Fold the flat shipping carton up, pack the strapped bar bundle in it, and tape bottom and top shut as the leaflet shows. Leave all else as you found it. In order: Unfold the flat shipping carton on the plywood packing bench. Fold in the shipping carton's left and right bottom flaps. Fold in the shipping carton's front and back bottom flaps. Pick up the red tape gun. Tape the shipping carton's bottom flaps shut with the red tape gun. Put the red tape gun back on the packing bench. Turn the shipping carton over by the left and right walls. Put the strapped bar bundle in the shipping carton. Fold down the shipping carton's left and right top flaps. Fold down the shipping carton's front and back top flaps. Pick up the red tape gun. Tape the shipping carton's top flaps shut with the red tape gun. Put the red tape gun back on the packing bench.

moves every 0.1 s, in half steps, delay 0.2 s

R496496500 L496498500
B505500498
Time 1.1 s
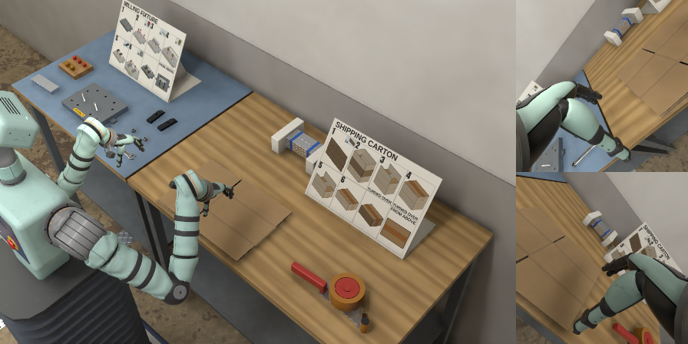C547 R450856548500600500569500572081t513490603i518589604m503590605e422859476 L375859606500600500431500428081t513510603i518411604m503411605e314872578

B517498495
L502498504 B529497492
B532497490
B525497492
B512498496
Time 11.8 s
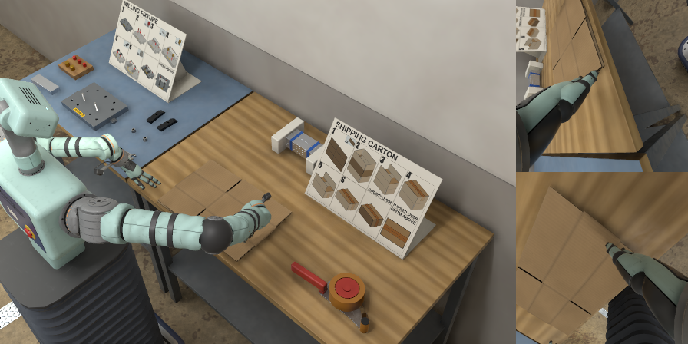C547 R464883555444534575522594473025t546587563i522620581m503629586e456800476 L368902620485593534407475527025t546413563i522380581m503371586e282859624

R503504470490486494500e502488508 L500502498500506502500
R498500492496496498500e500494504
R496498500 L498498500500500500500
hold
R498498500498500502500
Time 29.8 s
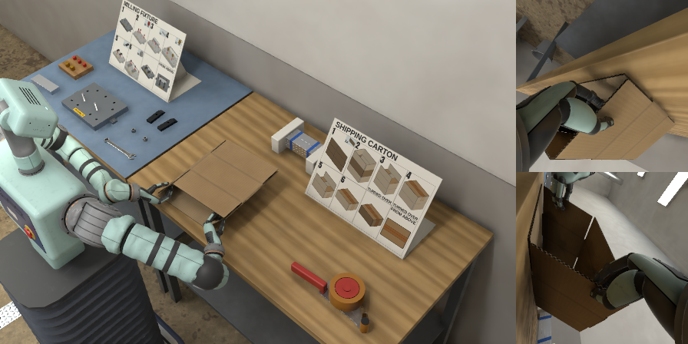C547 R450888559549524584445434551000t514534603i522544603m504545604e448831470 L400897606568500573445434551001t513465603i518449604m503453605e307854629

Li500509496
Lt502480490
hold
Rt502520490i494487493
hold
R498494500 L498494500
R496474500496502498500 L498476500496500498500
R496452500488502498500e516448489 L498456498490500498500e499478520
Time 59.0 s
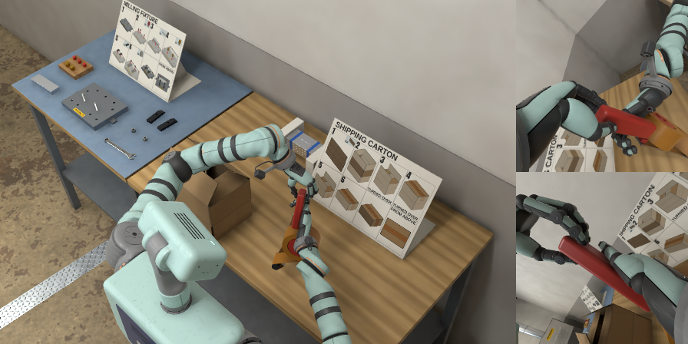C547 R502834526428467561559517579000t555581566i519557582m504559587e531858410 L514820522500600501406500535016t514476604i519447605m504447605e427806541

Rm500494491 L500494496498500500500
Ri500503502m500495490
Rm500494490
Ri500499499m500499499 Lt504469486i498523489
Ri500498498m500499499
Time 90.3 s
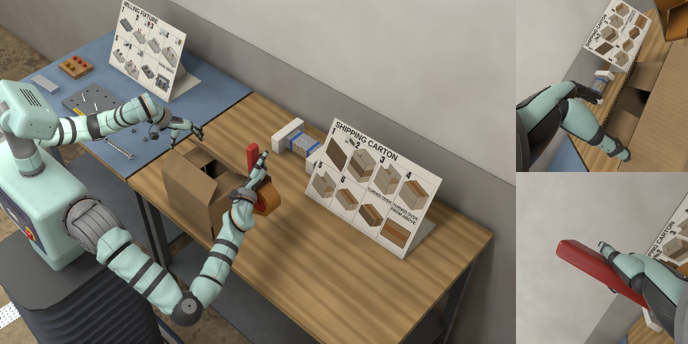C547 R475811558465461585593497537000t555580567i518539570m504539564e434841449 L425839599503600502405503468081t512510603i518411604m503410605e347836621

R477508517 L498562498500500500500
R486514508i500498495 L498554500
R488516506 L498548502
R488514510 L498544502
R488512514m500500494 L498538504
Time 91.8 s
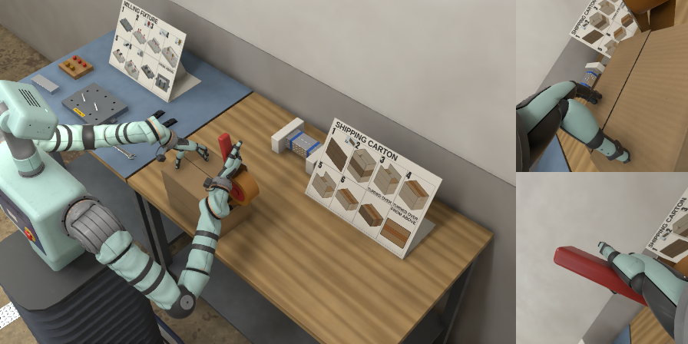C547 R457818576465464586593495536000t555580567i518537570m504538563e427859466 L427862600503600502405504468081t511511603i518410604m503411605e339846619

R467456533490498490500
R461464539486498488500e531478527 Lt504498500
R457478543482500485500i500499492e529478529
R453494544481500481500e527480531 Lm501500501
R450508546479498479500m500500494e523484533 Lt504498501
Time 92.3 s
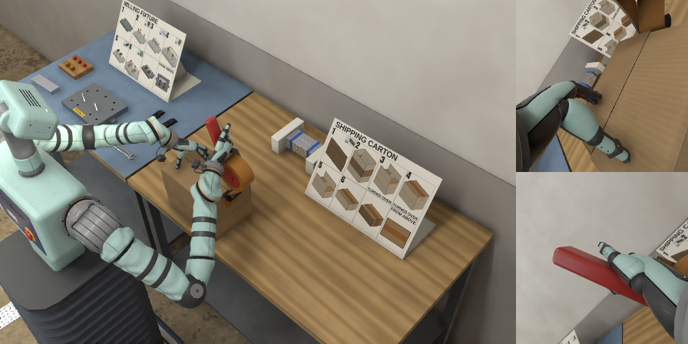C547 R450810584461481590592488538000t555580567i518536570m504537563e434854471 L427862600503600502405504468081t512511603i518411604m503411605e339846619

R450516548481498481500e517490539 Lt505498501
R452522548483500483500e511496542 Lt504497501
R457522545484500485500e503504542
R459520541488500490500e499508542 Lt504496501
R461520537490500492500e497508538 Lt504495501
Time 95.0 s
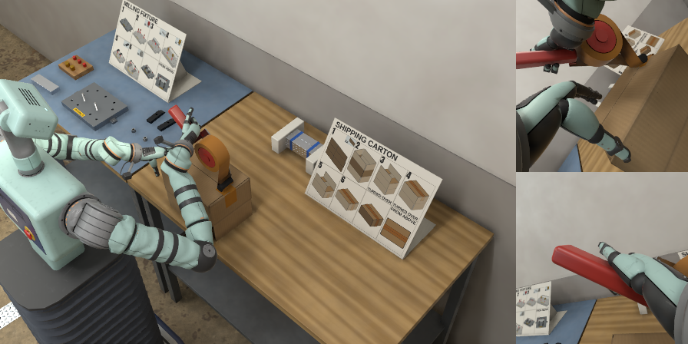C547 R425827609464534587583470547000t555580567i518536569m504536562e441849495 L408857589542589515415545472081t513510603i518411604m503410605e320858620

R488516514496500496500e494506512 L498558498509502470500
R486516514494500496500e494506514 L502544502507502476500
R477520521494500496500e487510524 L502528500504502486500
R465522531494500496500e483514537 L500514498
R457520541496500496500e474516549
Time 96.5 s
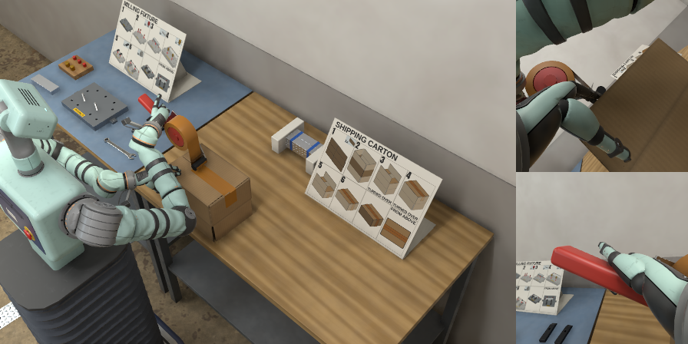C547 R396838639470551580578465551000t555580567i518535569m504536562e424851529 L407872587566572522432569478081t513510603i518410604m503408605e305863619

R442528556488500488500e450478556 L500506500
R453520544490500492500i501499493e458478547 L502512500
R465508533496500496500e475474535 L502516500i500506502
R477506523498500498500e487474526 L502516500m500509502
R485506516i500499493e491478520
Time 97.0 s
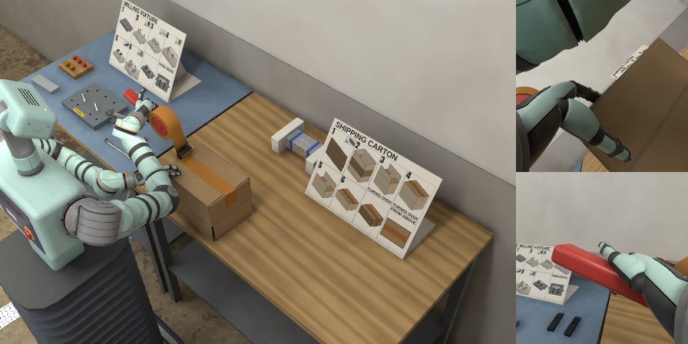C547 R382845654475562574575463556000t554580567i518535569m504536562e412845544 L407872587566571522432570478081t513510603i518409604m504408605e305863619

R496510506500500500500e500488508 Li500509503m499511502
R506512494m501501493e510494500 Li499510503m499512502
R519506483e528492491 Lm499513502
R525496475e535494485 Li499511503m500514502
R525490475m500501493e529500485 Li499511503
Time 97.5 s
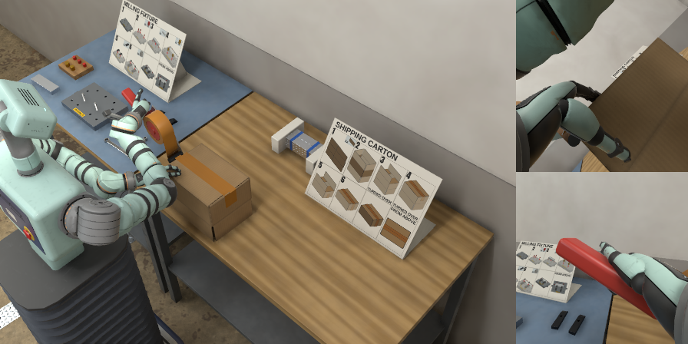C547 R379849656476562574574463555000t553581566i518535568m504535562e410841548 L407873587567571522433571478081t513511603i518408603m504407604e304863619

R521494479i500499494e520504487 Li500512503m500514502
R513494484e512500492 Lm500515502
R508496490 Li499513504m499515503
Li499513503m499515503
Lm499516503
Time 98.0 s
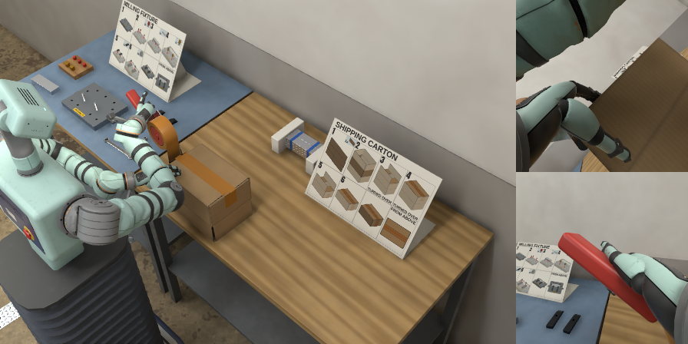C547 R383847652475562575575463555000t553583564i518535568m504535564e416842544 L407872587567571522433571478081t513511603i519409603m504408604e304863619

Li499513503
R506500496 Li499513503
R502504500 Li499513503m499516502
R490512512 Li499513503
R479518521 Li499512503m499517502
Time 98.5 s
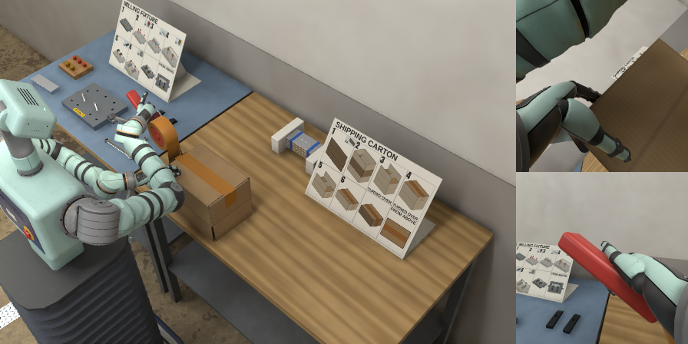C547 R383848652475561575575463555000t552583564i518535568m504534564e416842544 L407872587567571523433571478081t513510603i518410604m504409605e304863619

R481522517i500499493 Li499512503
R494524506 Li500511503m500517502
R510512488e510502494
R523498477e527502485 Li500510502
R525494475e525504485 Li500510502m500517502
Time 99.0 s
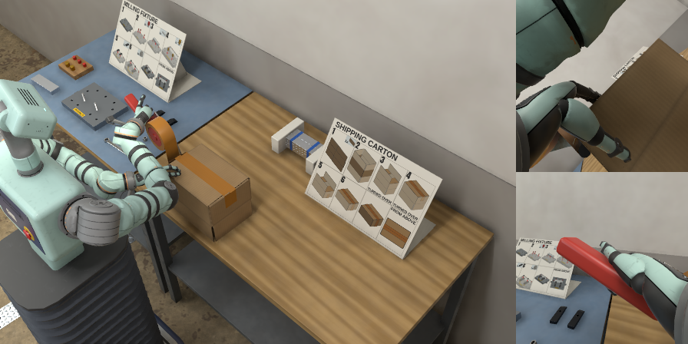C547 R380854655475562574575463555000t554582565i518534567m504535562e411842546 L407872587567571523433571478081t513510603i517410604m503409605e304863619

R521496481e518502487 Li500510502
R512498488e510498494 Li500509502m500518502
R506498494e504498500 L502514500i499509502
R500488502502500504500e498498504 L502504498i499509502
R494474508510500510500e492498508 L500494498i499508502
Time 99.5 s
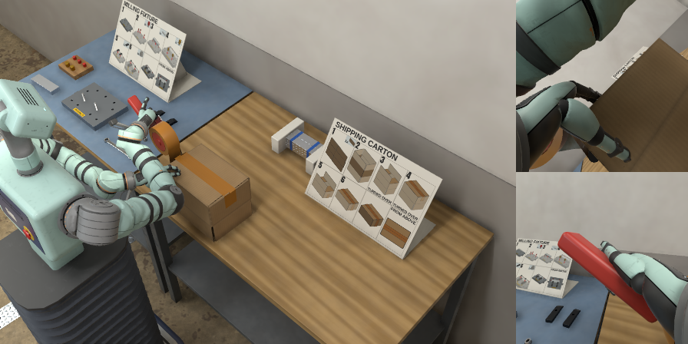C547 R383854652475562575575463555000t553583564i518534567m504534564e416844543 L407872587567571522433571478081t513510603i518410604m504409605e304862619

R490460510512500512500e490496508 L492484496498500508500
R488452510514500512500e490496510 L478480491498504506500i499503500m500513500
R484446509514500512500e490492512 L460484485498512504500i500499499m500509500
R482440511514500512500e489486516 L442492484500518502500i500494498m500503500
R475432517514500512500e493468526 L422502505500522504500i501491498m500499500
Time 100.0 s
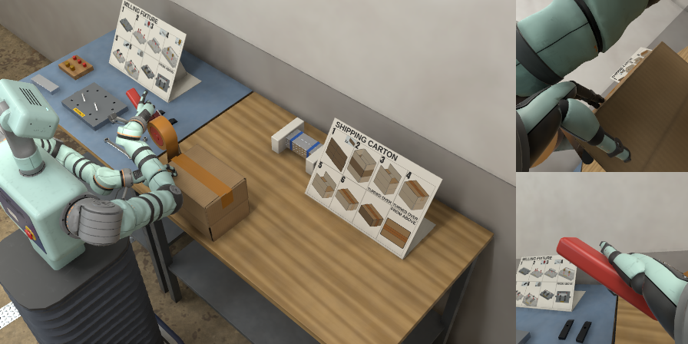C547 R382845655469549582579466551000t554582565i518534567m504535562e414844544 L404869586566573520430569480077t513511603i517420607m503422607e304862620

R473428521512500512500e499448536 L407508533498526506500m500496500
R471426525510500510500e501432542 L406508555498528508500i500493498m500494499
R473424525510500510500e499426540 L416506565500526508500i500497499m500491499
R486436512510500510500e501450524 L436500558500522508500m500491499
R498450496508500508500e504478508 L454494547500518508500
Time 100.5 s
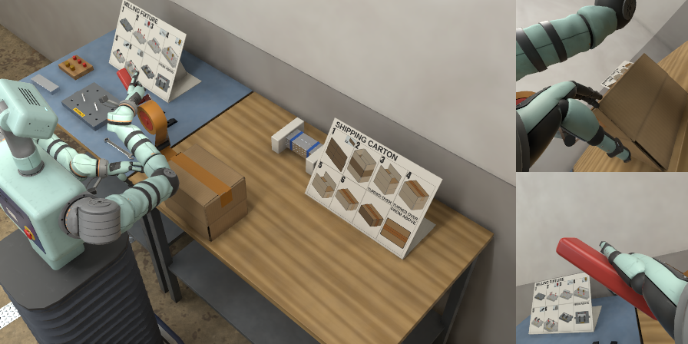C547 R374827662463533587583470546000t554581566i518534567m504535562e412834551 L382870593565576505424565496081t513510603i518411604m503419606e281845635

R506456488508500508500e504492502 L465492539500514508500
R508458486508500508500e504494500 L467492539502514508500
R508464486508500508500e506498498 L465490543502514508500m500499500
R510466486510500508500e508502494 L465488545502512510500
R513468484510500508500 L469486545500512510500
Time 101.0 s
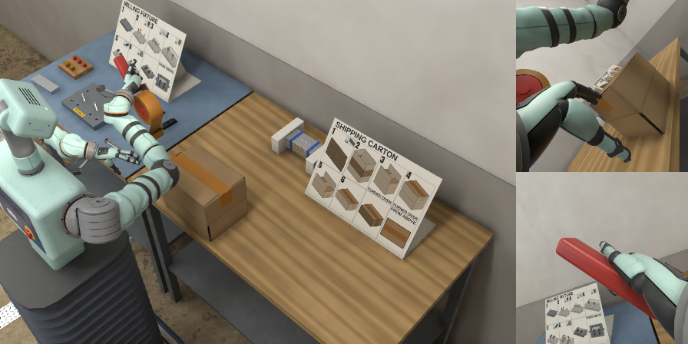C547 R374814662460520590586474544000t554581566i518534567m504535562e413828554 L369870606560580495420560509081t513510603i518411604m503411606e264822639

R513468482510500508500e504516490 L471484545500514508500
R515474478510500510500e498528488 L473484543502514508500
R517478477510500510500e500526486 L475482543504514510500
R519480477510500508500e506518486 L477478543504514510500
R519484479510500508500e508512488 L479480541502512508500
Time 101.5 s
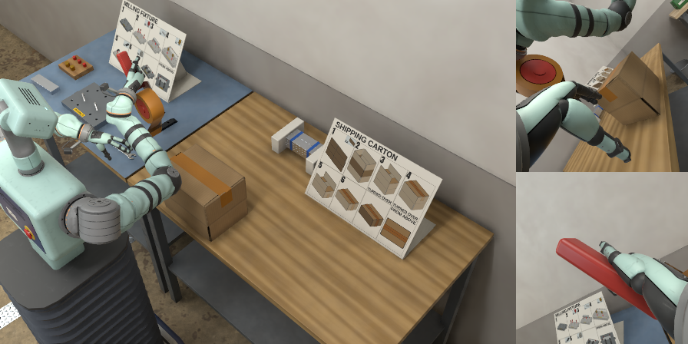C547 R378806658459506591589479541000t554581566i518534567m504535562e414833551 L360867620551585489417552520081t513510603i518411604m503411606e253815634

R512490486m500501493 L487486524
L496494506
hold
hold
hold
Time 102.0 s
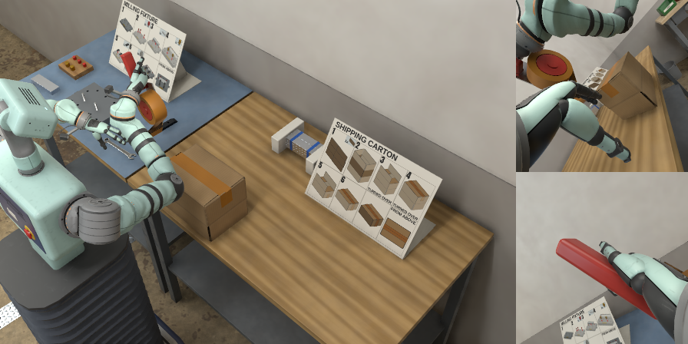C547 R381804655459498591590481540000t554581566i518534567m504534561e416836548 L357864627546588486416548526081t513510603i518411604m503411606e249814631

L500496496
R500494494496500498500 L500496494
L502496492
hold
R500496496
hold
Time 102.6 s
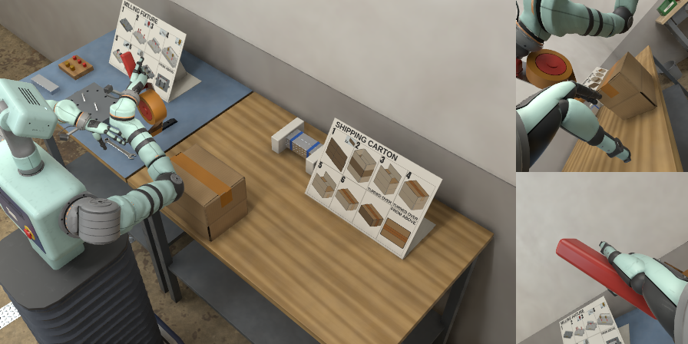C547 R381804655459499591590481540000t554581566i518534567m504534561e416836548 L357864627546588486416548526081t513510603i518411604m503411606e249814632

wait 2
B500495500
B500488500
R506494490 B501481500
B501474500
B501467500
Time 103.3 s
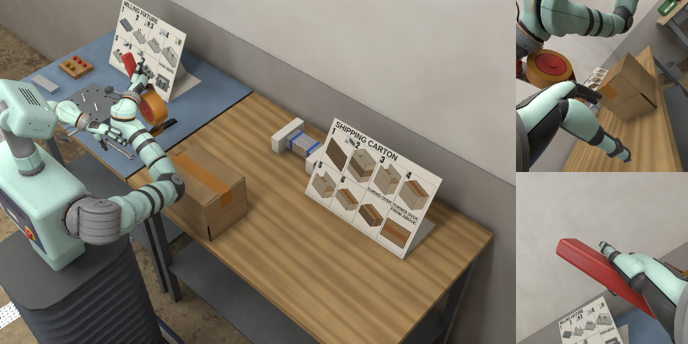C547 R383804653459499591590481540000t554581566i518534567m504534561e418836547 L358864625546587486416548526081t513510603i518411604m503411606e251814630

B502461500
B502456499
B502450499
B502446500
B502442500
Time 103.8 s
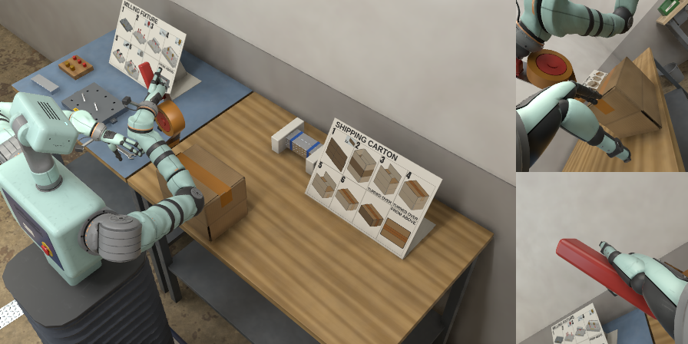C547 R399804638459499591590481540000t554581566i518534567m504534561e432836533 L375864610546588486416548526081t513510603i518411604m503411606e266814617

B502437499
B503434499
B503432500
B502431500
B502429499
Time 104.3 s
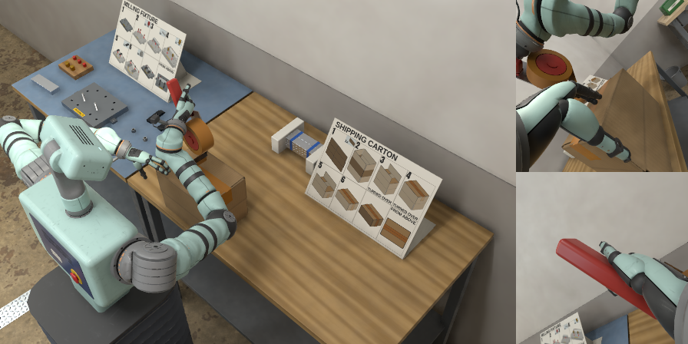C547 R424804615459499591590481540000t554581566i518534567m504534561e456836511 L400864587546588486416548526081t513510603i518411604m503411606e290814595

B503428499
B503429500
B503430500
B503431500
R498496498 B502434499
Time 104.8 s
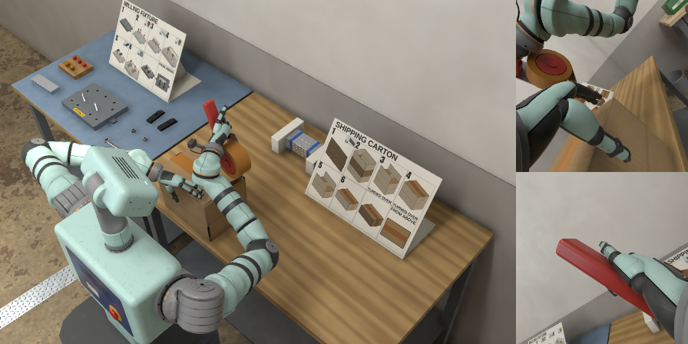C547 R453804588459499591590481540000t554581566i518534567m504534561e485836484 L429864560546588486416548526081t513510603i518411604m503411606e318814568

B502437499
B502440500
B502444500
B502449500
B502454500
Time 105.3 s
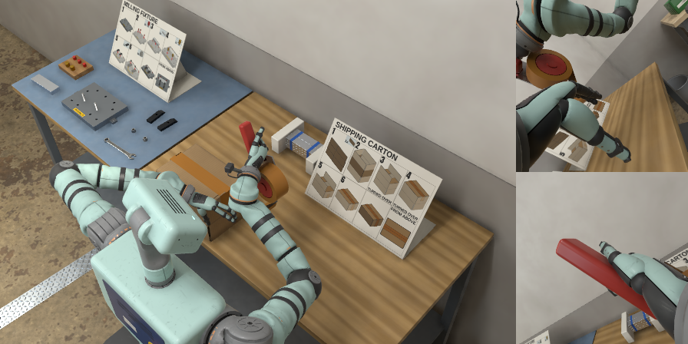C547 R479804563459499591590481540000t554581566i518534567m504534561e511836459 L455864535546588486416548527081t513510603i518411604m503411606e345814543

B502459499
B501465499
B501472500
B501478500
B501485500
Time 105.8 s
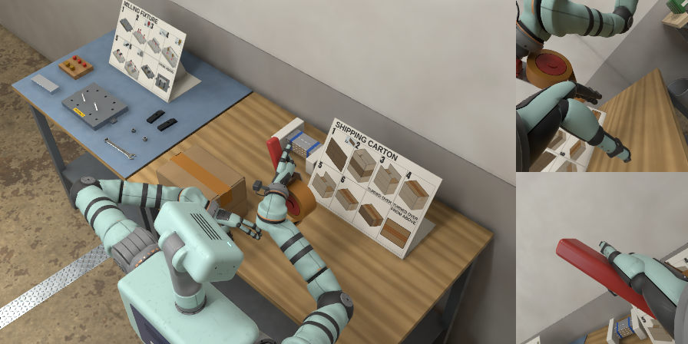C547 R497804547460499591590481539000t554581566i518534566m504534561e529836442 L472864520546588486416548527081t513510603i518411604m503411606e363814527

B500492500
hold
hold
hold
hold
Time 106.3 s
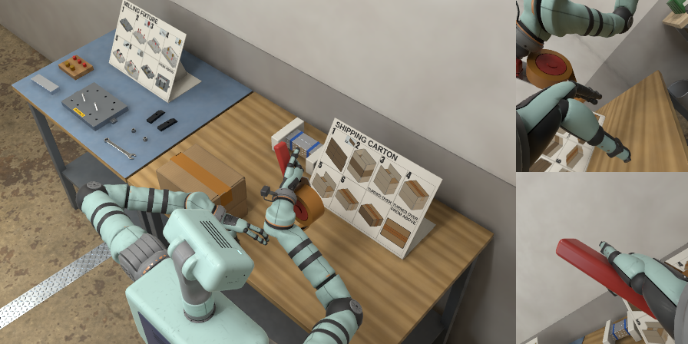C547 R500804544460499591590481539000t554581566i518534566m504534561e534836437 L476864516546588486416548527081t513510603i518411604m503411606e368814522

hold
hold
hold
hold
hold
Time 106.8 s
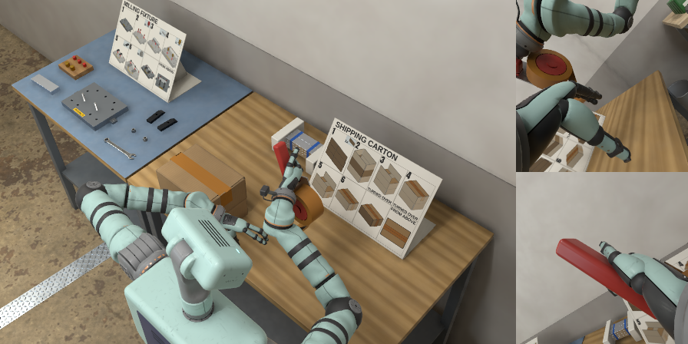C547 R500804544460499592590481539000t554581566i518534567m504534561e534836437 L476864516546588486416548527081t513510603i518411604m503411606e368814522

R502500490498490500500e508510488 L496486504506486496500t500491501i500505501m500505499
R509504480498482504500e517520477 L494474512512472492500t500485501i500510501m500510499
R513506472500480506500e531512471 L497474518514466490500t500485501i500512501m500511500
R517506469500478504500e541500469 L505478524514466490500t500488500i500512500m500513500
R517506469498478504500e545496467 L515482535514466490500t500495500i500511500m500513500
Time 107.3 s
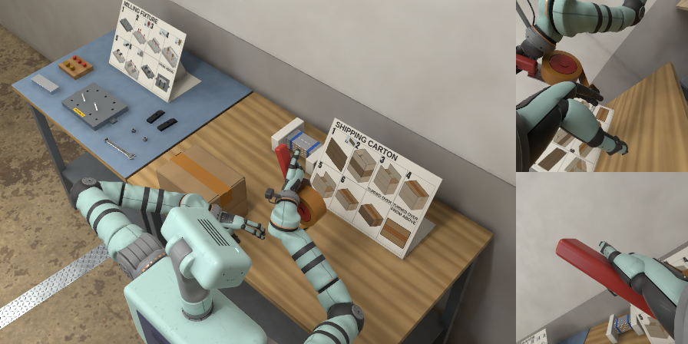C547 R501805542452498588587483547000t554581566i518534566m504534561e535839435 L475861519550586497415550518070t513500605i518418605m503417605e366809521

R519506467498478506500 L523486543512464490500t500494500i500505500
R521506463498478506500 L532486551512464492500i500504500m500505500
R521504459500478506500e535510457 L542482557512464496500t500496500m501500500
R524504453500478506500e530514453 L556472556510466498500t501488499i500508500m500502500
R526506451498478506500 L568456550508470502500t500499500i500501500m500501500
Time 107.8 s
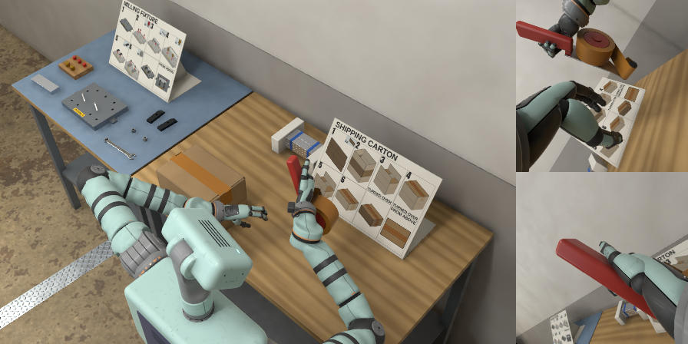C547 R506807533436493576576488563000t554581566i518534566m504534561e546840425 L481857532553581525417556496047t513490605i518430605m503431605e372801525

R526508449498478508500 L573434528504480508500t500492499i500506499m500505499
R526512449498480508500 L572418504500490512500t500505500i500498500m500501500
R524516451498482510500 L561408482498498514500t500504500i500499500
R518522455498482512500 L547404466493506516500
R505534466498486514500 L538404453491512516500m500499500
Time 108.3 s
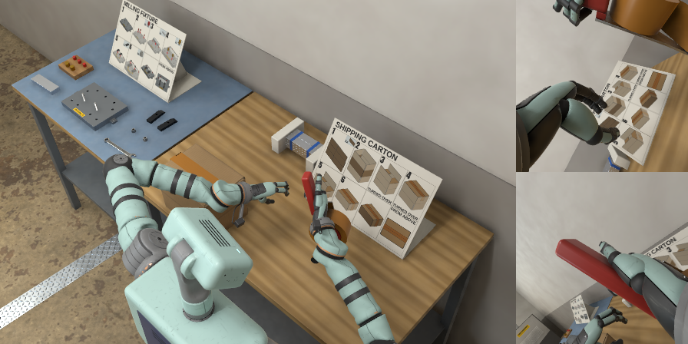C547 R512811519423487563564494577000t554581566i518534566m504534561e556841411 L499841542542583537416551481038t513485604i518434605m504434605e388800534

R493544480499492516500 L532406445491516518500
R482546495500498514500 L528410441489520522500
R478544507500504514500 L526414437487524522500
R478542509500510512500 L524424437487526522500
R480536505500514510500 L522438439487526524500
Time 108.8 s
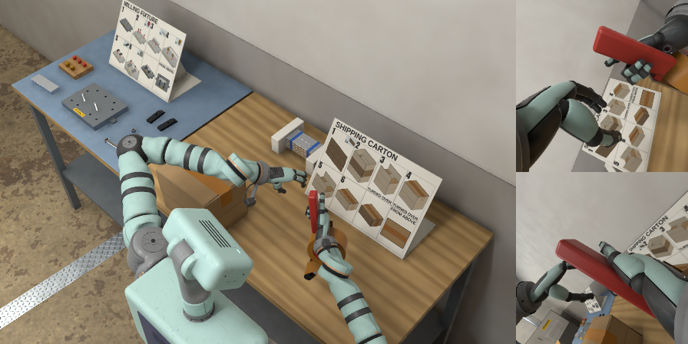C547 R512822514422475557558503581000t554581566i518534566m504534561e553850402 L508817528530592525406533491043t513489604i518433605m504433605e401784536

R486528496500518508500 L520452441489528524500
R492522490500518508500 L518464445489530522500
R496512490500512504500 L518476453487530522500
L519488459489530522500
L521502467489530520500
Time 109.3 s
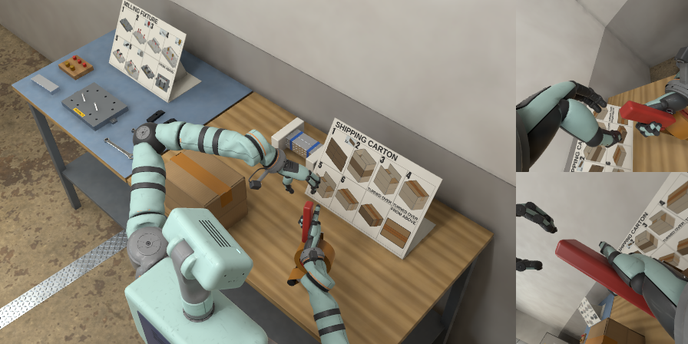C547 R508831515433466567568509573000t554581566i518534566m504534561e533866401 L513804512514599510402512515043t513489604i518433605m504433605e414773535

L519512473491528518500
L511508482494516512500
hold
hold
hold
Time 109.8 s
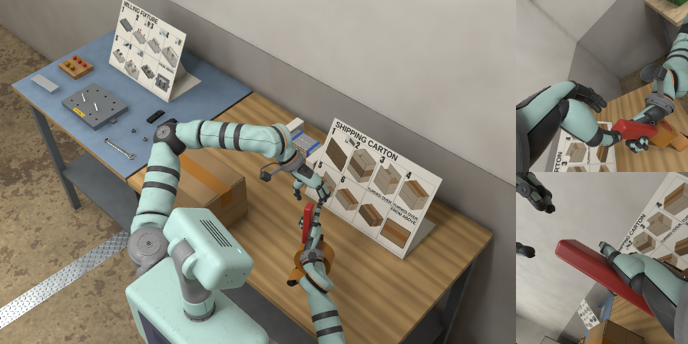C547 R509832515434466567569509572000t554581566i518534566m504534561e531868400 L518805506499600500406499535043t513489604i518433605m504433605e427774535

L498498498
hold
L502500498
R502496498 L502500498
hold
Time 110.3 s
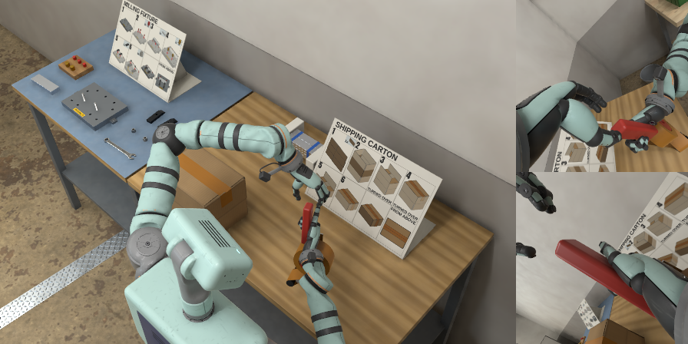C547 R508831515434466567569509572000t554581566i518534566m504534561e531868400 L517805506500600500406500535043t513489604i518433605m504433605e427774535

hold
hold
L496524500
L494552504t500498500i500502500m500502500
L494556504t500495500i500503500m500501500
